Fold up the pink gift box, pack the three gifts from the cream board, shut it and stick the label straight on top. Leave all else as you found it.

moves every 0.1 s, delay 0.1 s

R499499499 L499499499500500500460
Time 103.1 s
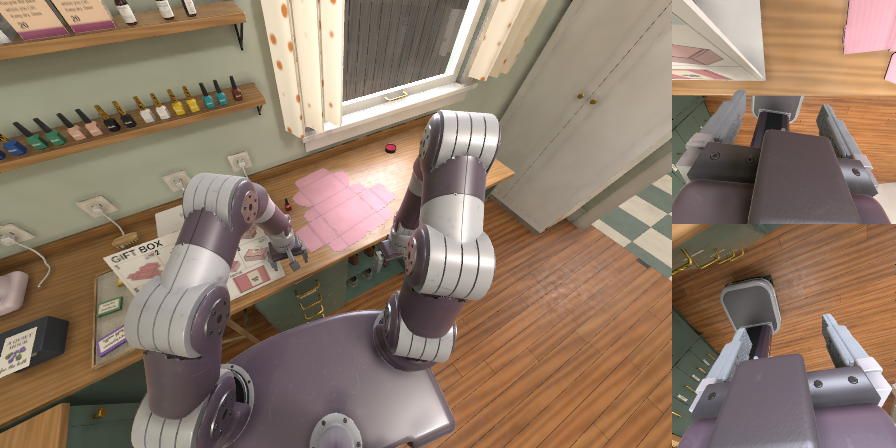C554 R546677340500600500595500531094e544552324 L461691345500600499595500531094e457571313

L502493499500500500460
L505483499500500500460
L509473499500500500460
R500499498 L512466500500500500466
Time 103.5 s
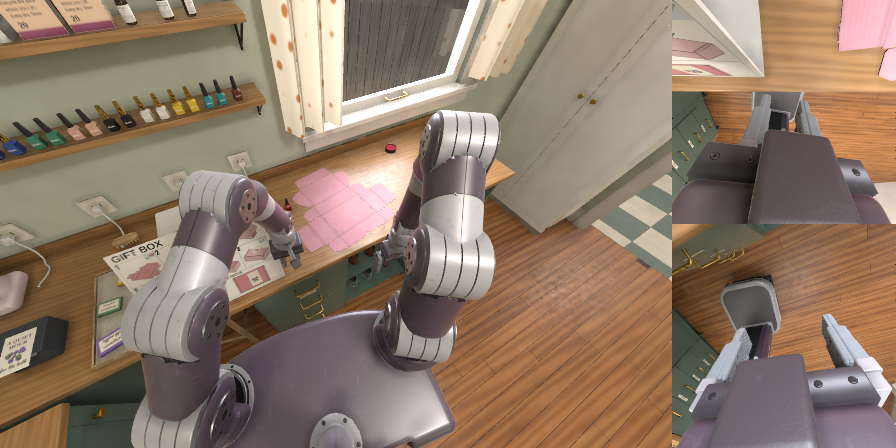C555 R546677340500600500595500531094e544552324 L463686345500600499595500531020e457568311

L511467499
L509472500
L506482500
L502492499
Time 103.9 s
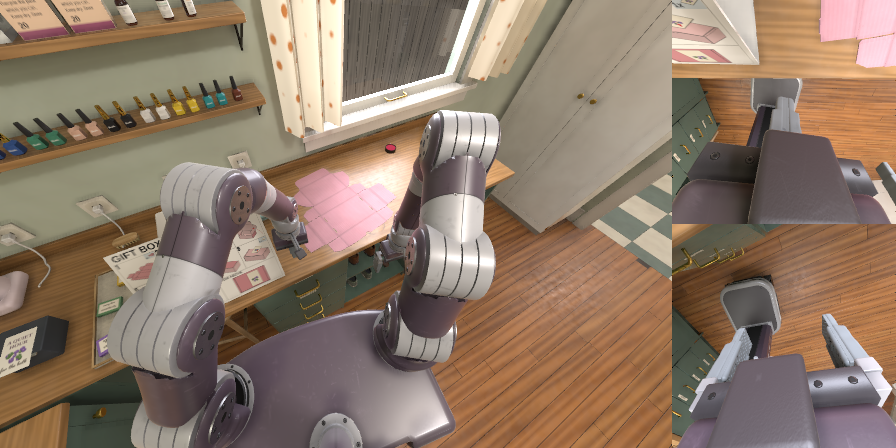C554 R546677340500600500595500531094e544552324 L468672346499600499595501531000e459559305

hold
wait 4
L499499498
hold
hold
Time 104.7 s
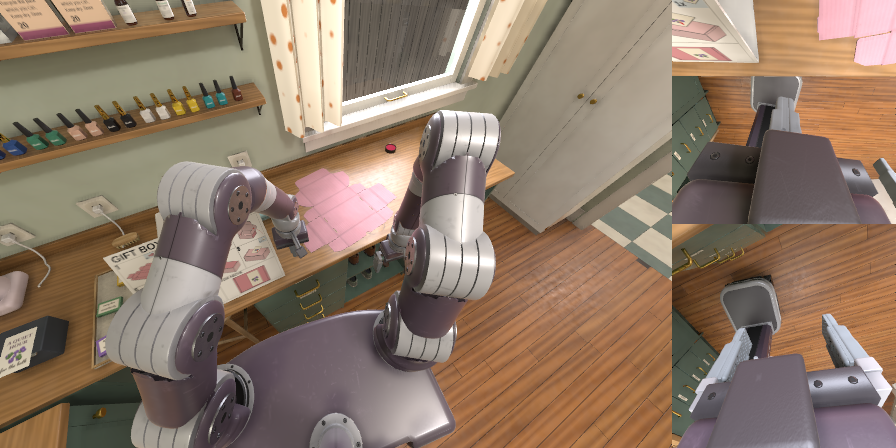C554 R546677340500600500595500531094e544552324 L468672345500600499595501531000e459558304

hold
B501498501
B503492502
B505483504
B507474506
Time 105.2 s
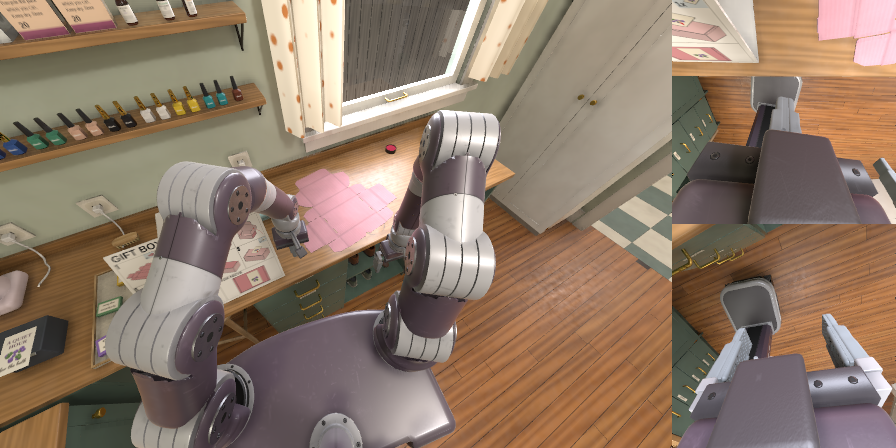C554 R546677340500600500595500531094e545552325 L468672346500600499595500531000e460558305

B510467508
B513460509
B515453511
B516448512
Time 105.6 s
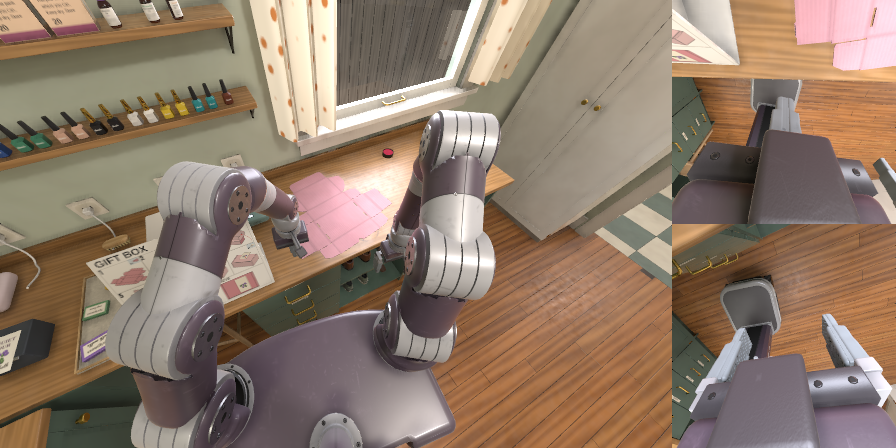C554 R546677340500600500595500531094e546552327 L468672346500600499595500531000e462558306

B518443513
B519439515
B520436515
B521435515
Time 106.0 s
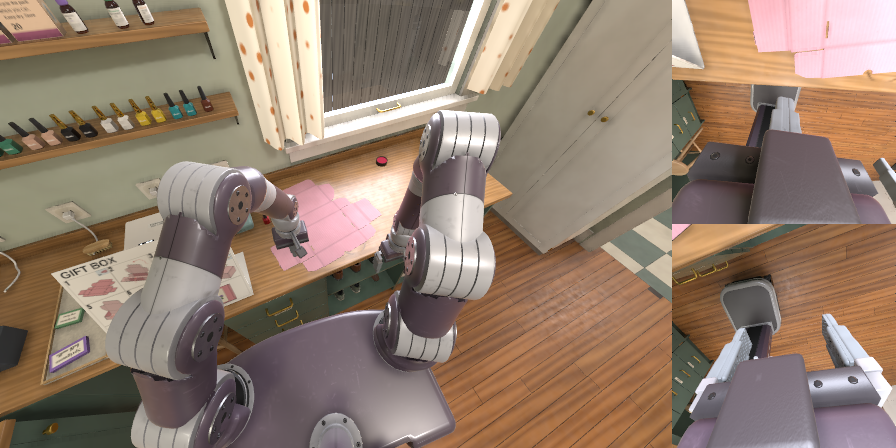C554 R546677340500600500595500531094e544552325 L468672346500600499595500531000e460558305

B521435516
B521435516
B520436515
B519439514
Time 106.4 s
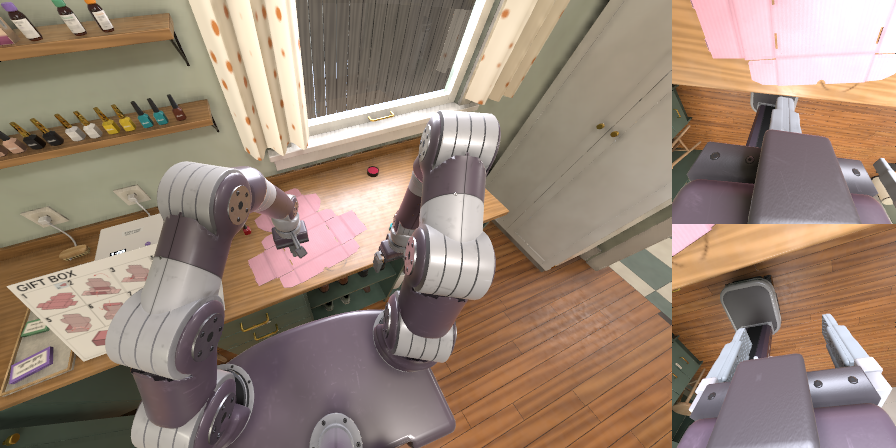C555 R546677340500600500595500531094e544552324 L468672345500600499595501531000e459558304

B518444513
B516449512
B514454511
B512461509
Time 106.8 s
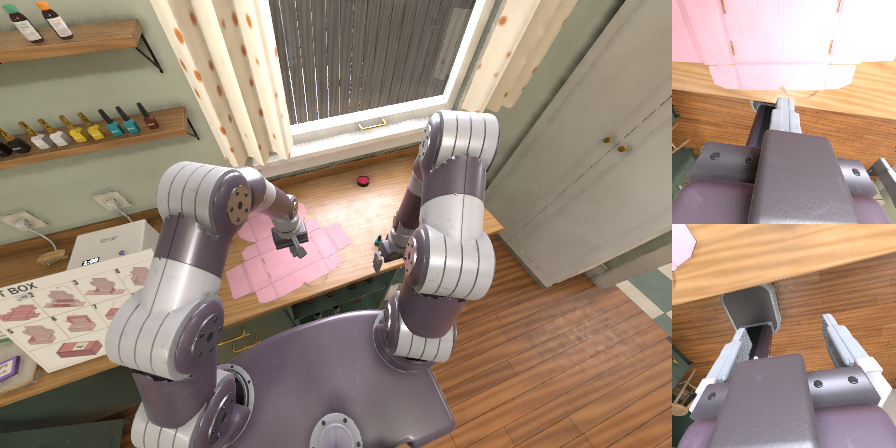C555 R545677340500600500595500531094e543552323 L467672345499600499595501531000e458558303

B510469507
B508476506
B505483504
hold
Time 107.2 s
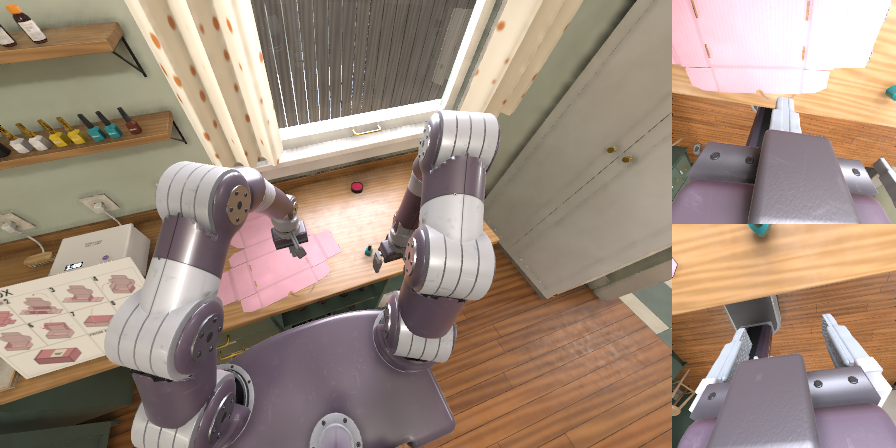C555 R545677339500600500595500531094e543552323 L467672345499600499595501531000e458558303

hold
hold
hold
hold
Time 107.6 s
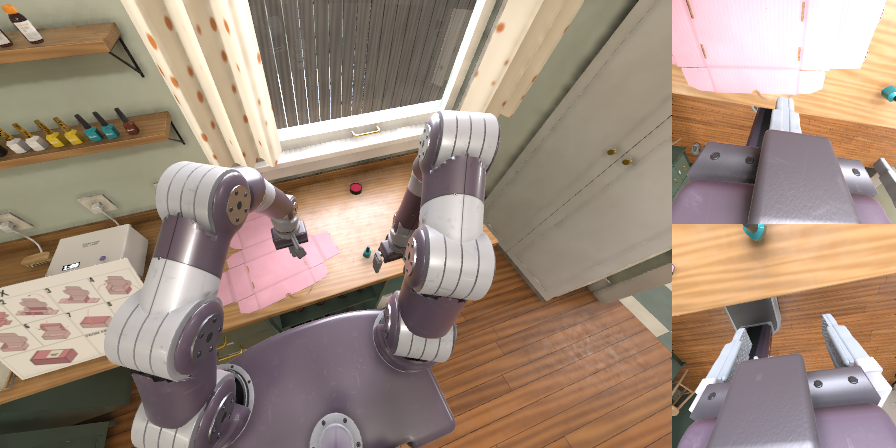C554 R546677340500600500595500531094e544552324 L467672345500600499595501531000e459558304

hold
hold
hold
hold
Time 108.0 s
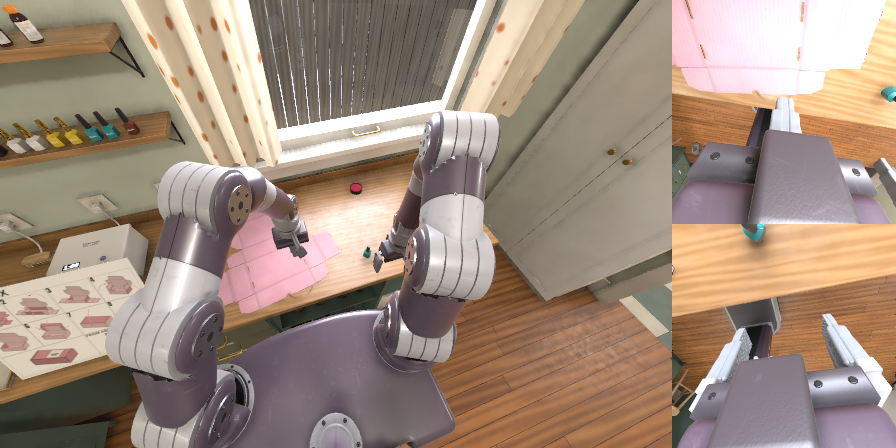C555 R546677340500600500595500531094e544552324 L468672345500600499595501531000e459558304

R499500499 L499500498
R500506499e500507500 L500506499e500507500
R500513499e500514500 L500514500e500515500
R499516499e500518499 L499517499e500518500
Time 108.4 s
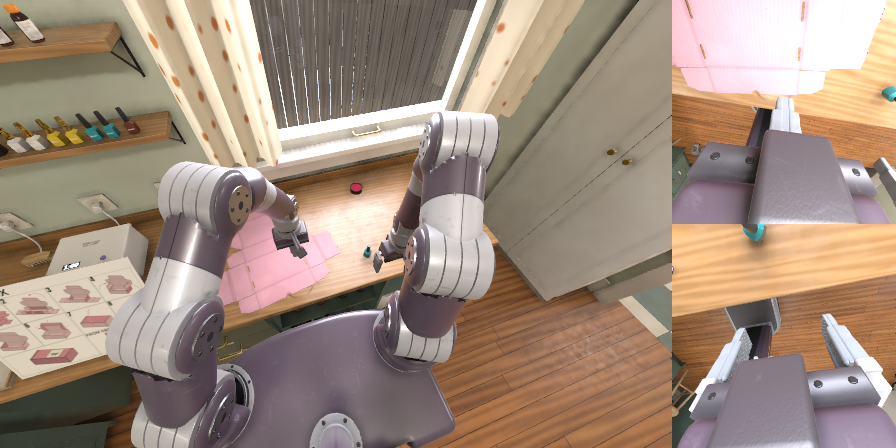C554 R546678340500600500595500531094e544553325 L468672345500600499595501531000e459559304

R499514499e500515499 L499513499e500515499
R499507498e500509500 L499507498
hold
hold
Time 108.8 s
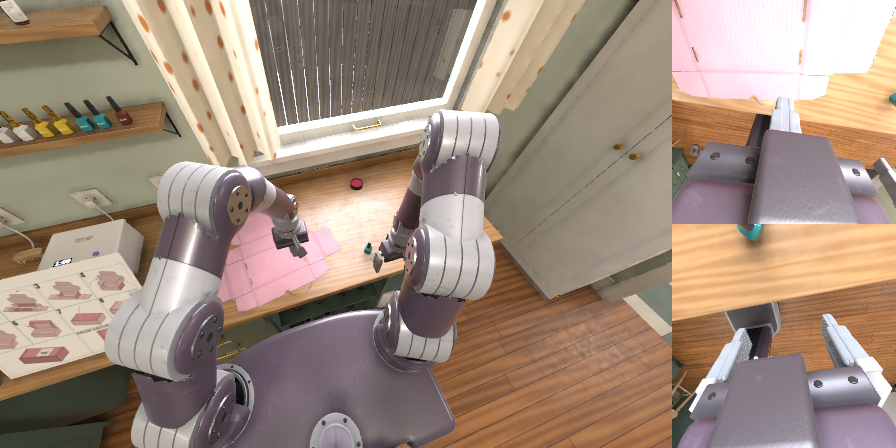C555 R546677340500600500595500531094e544552324 L468672345500600499595501531000e459558304

R500500499
hold
R499499499500500500460
R491498496500499500460 L490501499500499500500
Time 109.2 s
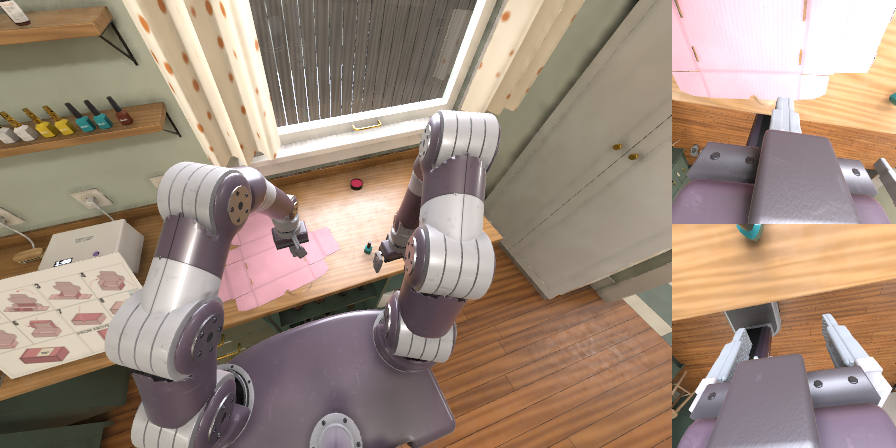C555 R546677340500600500595500531094e544552324 L468672345500600499595501531000e459559304

R480497493500497500460 L479503499500497500500
R467495490500495500460 L465505499501495500500
R458494487500494500460 L454507499501494500500
R453495489500494500477 L449509499501494500500
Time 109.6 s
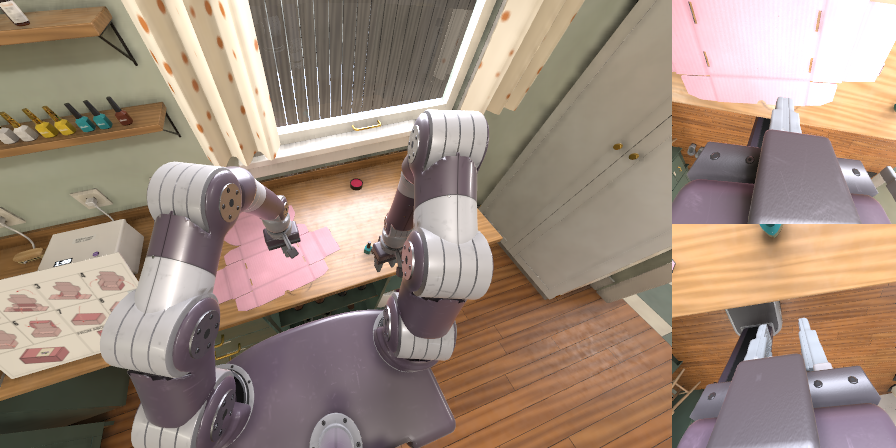C555 R538676338500600500594500535023e537551323 L459673345500600499594500535000e454559305

R452496493500494500500 L449509500500494500500
R455499502500495500500 L453509501500495501500
R459503514500496501500 L457509501501496501500
R464507526 L462509502
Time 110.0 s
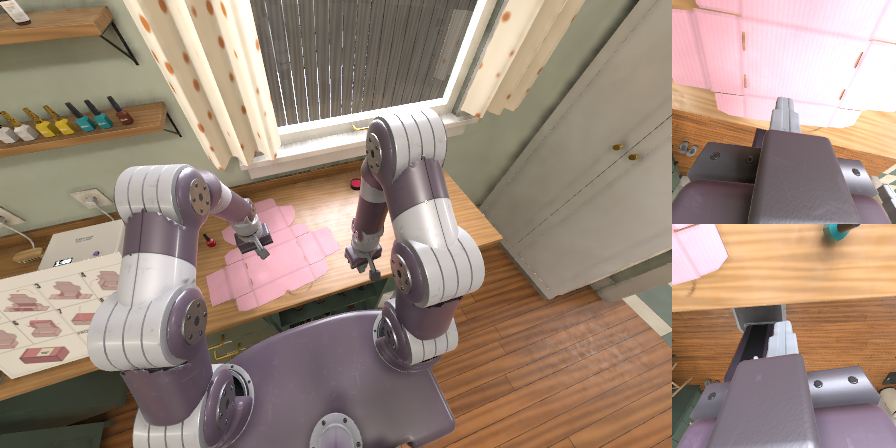C554 R518675336501600500590499543000e523550320 L438678346501600499590500543000e442562307

R468510536500499501500 L467509503500499501500
R470512542 L469509503
R471513544 L470509503
R472512544 L471509503
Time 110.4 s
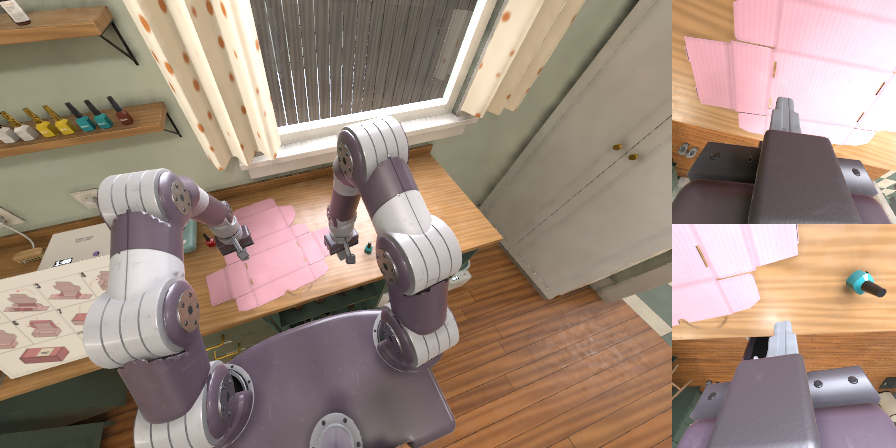C554 R503680350501600500590499545000e514558327 L423682347501600500589499545000e432566309

R473512544 L471509503
R473513544 L471509503
R473513544 L472509502
R473512544 L472508502
